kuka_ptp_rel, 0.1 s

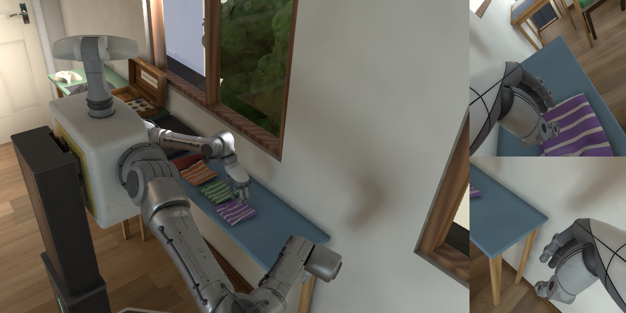R joints -20 75 -3 122 78 -40 7, 437 -455 142, -8 25 -96, 95 31 0, 30, tips 15 27 134, 26 74 136, 7 74 135, -11 43 71. L joints 36 31 -54 109 58 -65 -17, 527 10 79, 0 3 -100, -11 99 3, 23, tips 16 -32 134, 25 -71 135, 7 -71 135, -11 -43 71. Torso joints 811. Base. Camera -282 -977 1137, 52 65 -56, 79 -61 3

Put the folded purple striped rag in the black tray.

R: GRIP(30.1)
L: PTP_REL {A1 0.61, A2 -1.40, A3 -0.92, A4 -2.31, A5 0.50, A6 0.51, A7 -1.89}
L: GRIP(25.6)
